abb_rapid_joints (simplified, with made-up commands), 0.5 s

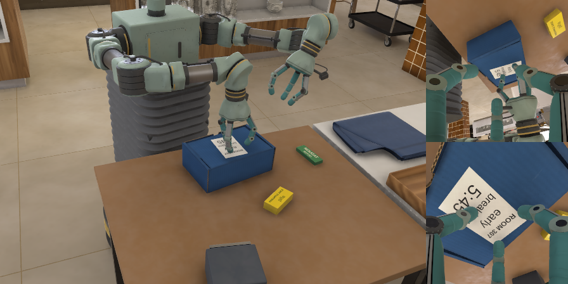R joints 97 10 -89 82 129 -111 103, 538 9 114, 8 1 -100, 99 9 8, 63, tips 0 -38 147, 35 20 147, -33 22 147. L joints 87 43 -57 87 -115 123 11, 527 196 224, -1 -50 -87, 100 6 -4, 59, tips 0 38 147, 32 -18 147, -33 -19 146. Torso joints 265. Base. Camera 1369 -632 815, -69 47 -56, 54 84 4
T_ROB_R: MoveAbsJ [97.3,9.9,-89.3,82.3,128.5,-111.0,103.2], v10, fine, tool0;
T_ROB_R: g_MoveTo 62.6;
T_ROB_R: Set_thumb [0.0,-37.7,146.6];
T_ROB_R: Set_index [35.2,19.9,147.2];
T_ROB_R: Set_middle [-32.9,22.4,147.2];
T_ROB_L: MoveAbsJ [87.1,43.5,-56.9,87.0,-114.8,123.2,10.8], v10, fine, tool0;
T_ROB_L: g_MoveTo 59.4;
T_ROB_L: Set_thumb [0.0,37.5,146.7];
T_ROB_L: Set_index [32.4,-18.5,147.0];
T_ROB_L: Set_middle [-33.2,-19.1,146.5];
Set_torso [264.7];
Set_base [0.0,0.0,0.0];

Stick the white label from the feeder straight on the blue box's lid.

T_ROB_R: MoveAbsJ [99.1,11.8,-92.4,94.9,120.4,-105.8,117.9], v150, fine, tool0;
T_ROB_R: g_MoveTo 60.8;
T_ROB_R: Set_thumb [0.0,-38.0,146.6];
T_ROB_R: Set_index [33.7,19.4,146.3];
T_ROB_R: Set_middle [-33.3,19.8,146.3];
T_ROB_L: g_MoveTo 59.2;
T_ROB_L: Set_thumb [0.0,37.6,146.7];
T_ROB_L: Set_index [32.4,-18.7,147.0];
T_ROB_L: Set_middle [-33.2,-19.3,146.4];
Set_base [0.1,0.0,0.0];
